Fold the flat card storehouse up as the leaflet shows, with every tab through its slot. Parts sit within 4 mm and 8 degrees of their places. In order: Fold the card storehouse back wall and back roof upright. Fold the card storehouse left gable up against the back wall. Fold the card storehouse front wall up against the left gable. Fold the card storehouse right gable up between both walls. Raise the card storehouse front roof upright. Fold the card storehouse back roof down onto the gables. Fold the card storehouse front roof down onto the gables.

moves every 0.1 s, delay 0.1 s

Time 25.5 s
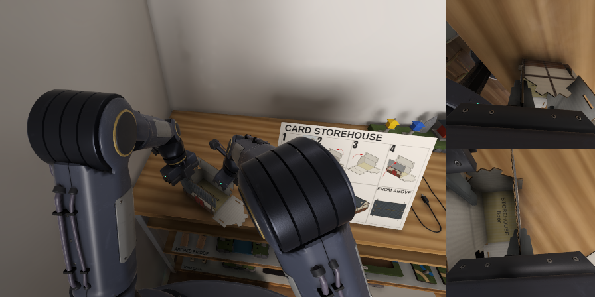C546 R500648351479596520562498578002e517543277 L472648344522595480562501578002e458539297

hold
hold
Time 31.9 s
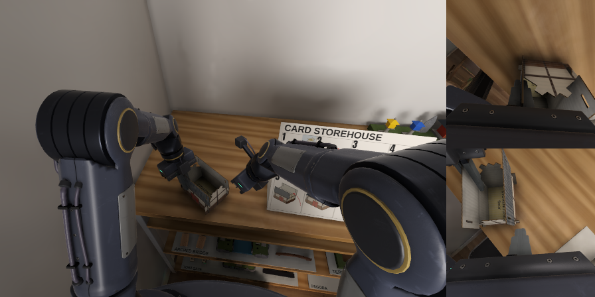C546 R511635345467589531570501572000e537532266 L469648347521595478570501572002e457541300

R472496523
R471498514500500499500
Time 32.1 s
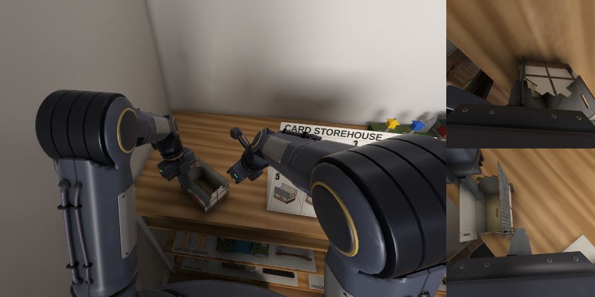C546 R506634351468590530570501572000e532534270 L469648347521595478569501572002e457541300

R478499500500500499500
R484500490
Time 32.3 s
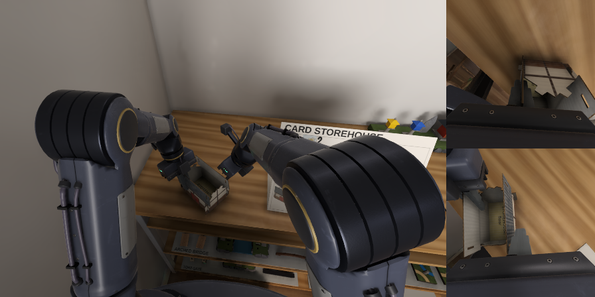C546 R500634354468590530570500572000e526537271 L469648347521595478570501572002e457541300

R488502487
R490504488
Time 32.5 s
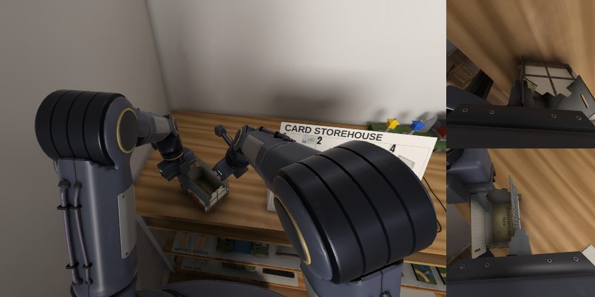C546 R497634351469590530570500572000e524537270 L469648347521595479570501572002e457541300

R492506490
R493507491
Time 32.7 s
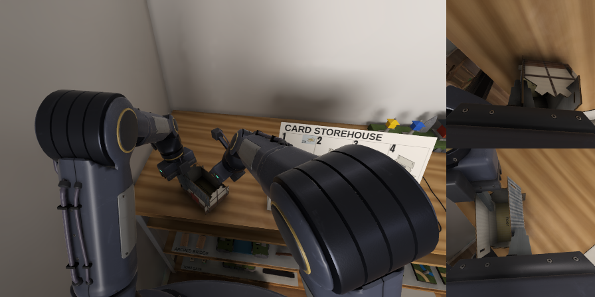C546 R495635349469590530570500572000e523537268 L469648347521595478570501572002e457541300

R496508493
R498510496 L501500499500500500538
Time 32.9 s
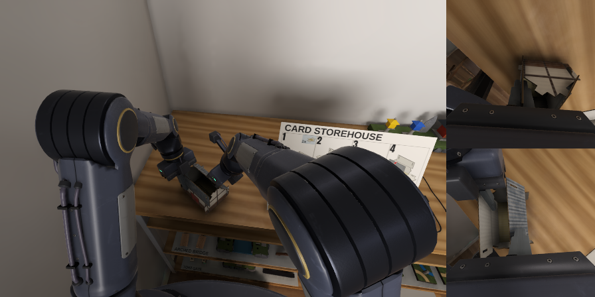C546 R494637348469590531570500572000e522537268 L469648347521595478570501572002e457541300

R500509498
R501508499
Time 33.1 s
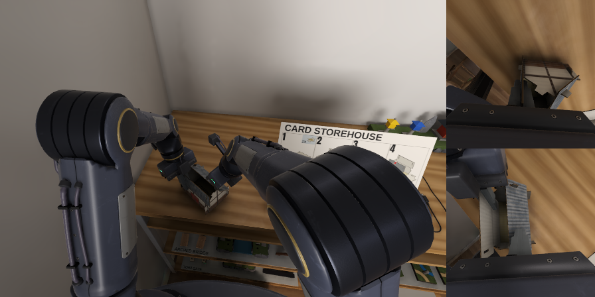C546 R493638348468590531570500572000e522537268 L469648348521595478570501572002e457541301

R501505499
R501503499 L500498500501500499500
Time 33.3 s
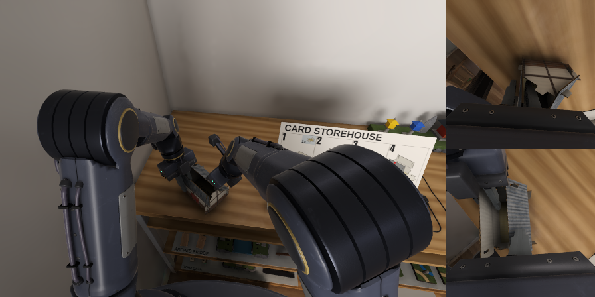C546 R493638348468590531570500572000e522537269 L469648348521595478570501572024e457541301

R501503499 L500488500504500495500
L501477500507500490500
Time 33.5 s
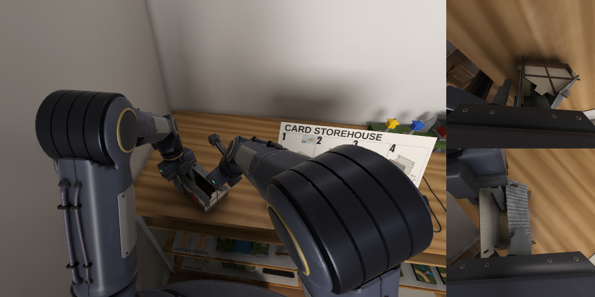C546 R493638347468590530570501572000e522537269 L469648348522595479570500572040e457541300

L502471501509501486500
L504471503510501484500
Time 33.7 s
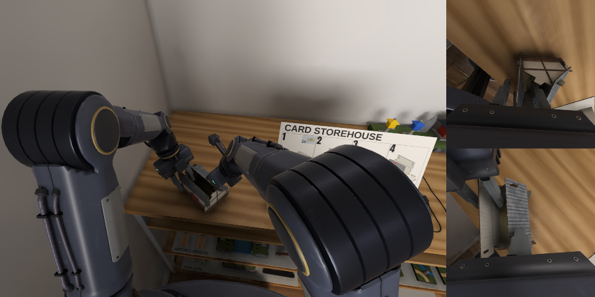C546 R493638348468590531570500572000e522537269 L469642348530594485569490571040e452539297

L505474504510501485500
L506479504508501487500
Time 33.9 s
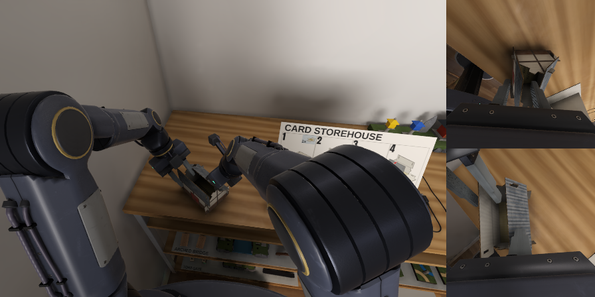C546 R493638348468590531570500572000e522537269 L470636349541591491568476570040e446537292

L508488507505500492500
L510497509
